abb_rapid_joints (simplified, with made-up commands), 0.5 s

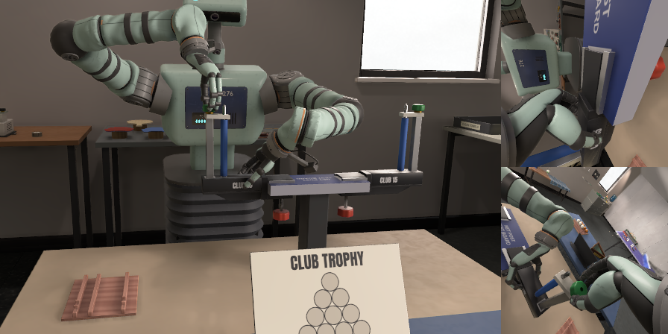R joints 114 59 -72 109 111 -91 87, 501 -64 399, -1 0 -100, 95 32 -1, 23, tips 13 21 104, 18 57 105, 3 57 105. L joints 83 36 -63 67 -85 114 -5, 495 18 221, 0 -66 -75, 100 -1 0, 34, tips 13 -12 105, 18 -58 105, 4 -59 105. Torso joints 217. Base. Camera 1562 -181 498, -96 19 -22, 19 98 2
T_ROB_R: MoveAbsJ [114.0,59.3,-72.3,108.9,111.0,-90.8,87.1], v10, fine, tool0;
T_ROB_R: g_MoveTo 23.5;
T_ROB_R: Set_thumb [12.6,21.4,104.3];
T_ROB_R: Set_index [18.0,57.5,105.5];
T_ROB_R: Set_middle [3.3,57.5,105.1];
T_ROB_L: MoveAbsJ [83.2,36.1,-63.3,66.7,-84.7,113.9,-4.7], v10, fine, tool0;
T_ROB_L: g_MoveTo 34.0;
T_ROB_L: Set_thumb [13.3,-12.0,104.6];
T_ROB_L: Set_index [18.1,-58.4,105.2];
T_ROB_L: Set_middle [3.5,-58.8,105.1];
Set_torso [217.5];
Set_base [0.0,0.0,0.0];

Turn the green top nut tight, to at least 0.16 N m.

T_ROB_R: MoveAbsJ [136.3,44.8,-98.2,98.9,130.5,-111.2,147.5], v300, fine, tool0;
T_ROB_R: g_MoveTo 8.1;
T_ROB_R: Set_thumb [14.5,33.4,101.4];
T_ROB_R: Set_index [17.0,49.5,103.5];
T_ROB_R: Set_middle [3.4,54.3,104.1];
T_ROB_L: MoveAbsJ [83.2,36.4,-63.2,66.9,-84.7,114.0,-4.7], v10, fine, tool0;
T_ROB_L: g_MoveTo 19.2;
T_ROB_L: Set_thumb [16.6,-47.0,93.6];
T_ROB_L: Set_index [17.0,-36.0,96.5];
T_ROB_L: Set_middle [3.8,-47.3,100.6];
